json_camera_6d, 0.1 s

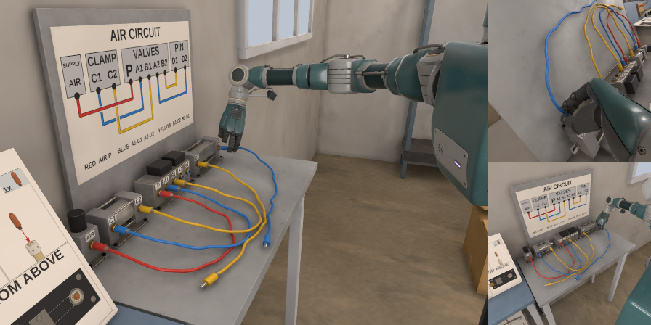R -39 -50 1226, -22 75 62, -5 63 -78, 1, tips 17 37 124, 25 51 126, 8 55 126, -10 41 58, -21 41 52. Base. Camera 454, 0 -93 -37
{"arm": {"position": [-0.039, -0.050, 1.226], "rotation": [0.973, 0.205, 0.102, -0.052, 0.630, -0.775], "gripper": 0.001, "thumb": [0.017, 0.037, 0.124], "index": [0.025, 0.051, 0.126], "middle": [0.008, 0.055, 0.126], "ring": [-0.010, 0.041, 0.058], "little": [-0.021, 0.041, 0.052]}, "base": [0.000, 0.000, 0.000]}

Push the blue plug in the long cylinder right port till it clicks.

{"arm": {"position": [-0.047, -0.052, 1.226], "rotation": [0.971, 0.214, 0.108, -0.053, 0.631, -0.774], "gripper": 0.000, "thumb": [0.017, 0.060, 0.115], "index": [0.021, 0.039, 0.120], "middle": [0.005, 0.042, 0.120], "ring": [-0.010, 0.041, 0.057], "little": [-0.021, 0.041, 0.052]}, "base": [0.000, 0.000, 0.000]}
